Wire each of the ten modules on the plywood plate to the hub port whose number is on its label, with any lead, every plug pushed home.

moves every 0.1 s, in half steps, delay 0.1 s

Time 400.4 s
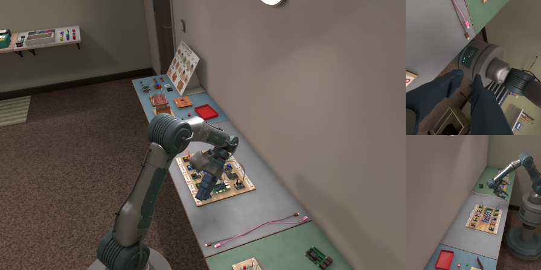C536 R487732459454564439464423447022e468635438

R509512467475528487500
R511512468474528489500
R513512468474528489500
R513514468474528489500
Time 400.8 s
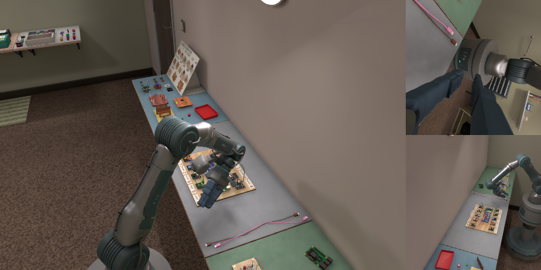C536 R489734452446557437449419471022e473638439

R514514471475528487500
R514514471473528487500
R515516473473528487500
R515516473474528489500
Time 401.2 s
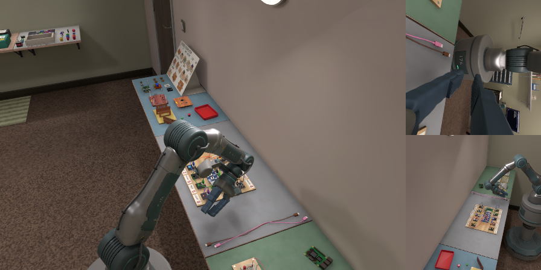C536 R492737447439550439439421497022e479641438

R517518474474528489500
R517518474474528489500
R518520477475528487500
R518520479475528487500
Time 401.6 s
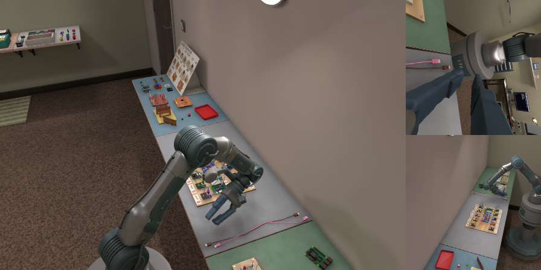C536 R496741442430544444435428524022e487646437

R518520479473528487500
R517520480473528487500
R517522480475528487500
R516522482475530487500
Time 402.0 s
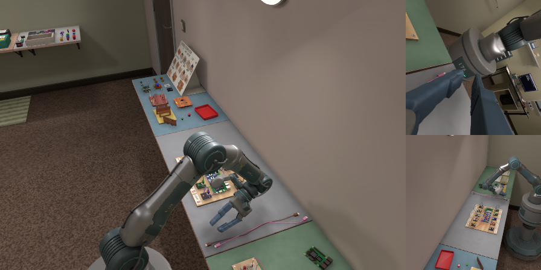C536 R500746438424541450436441549022e494651434

R516524482474530489500
R514524484474528489500
R511526485475528487500
R511524487475528487500
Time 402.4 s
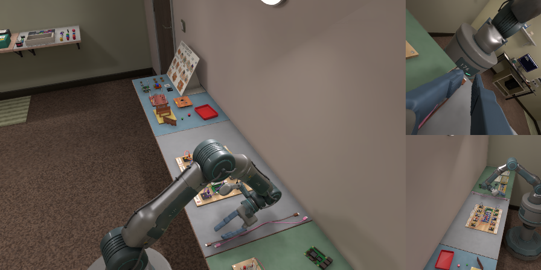C536 R503751435417539459445456571022e500656430

R508524488477526488500
R505522491478522490500
R500518494482518492500
R497514495485516493500
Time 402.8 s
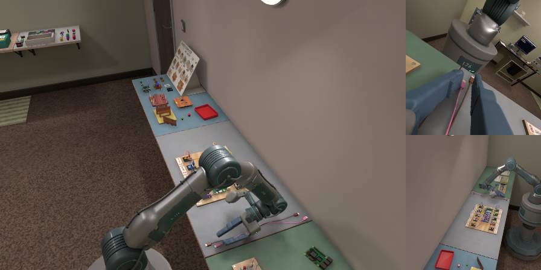C536 R505756433414539468456473585022e505659427

R495510496489512494500
R496506499493508496500
hold
hold
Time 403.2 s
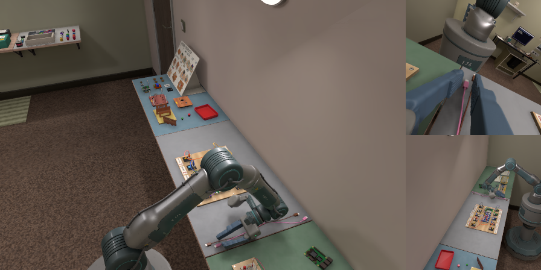C536 R505758432413540472462480590022e506660425

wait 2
R496498501
R495498503
R495498503
hold
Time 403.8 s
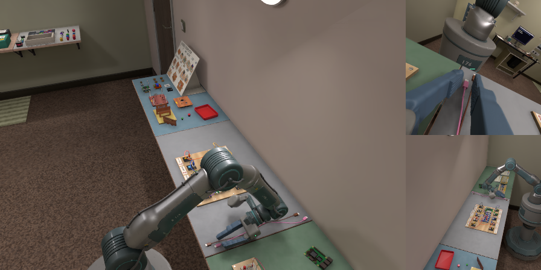C536 R505758432413540472462480590022e506660425

hold
R489508494500498500494
R482516490500494500500
R484518490
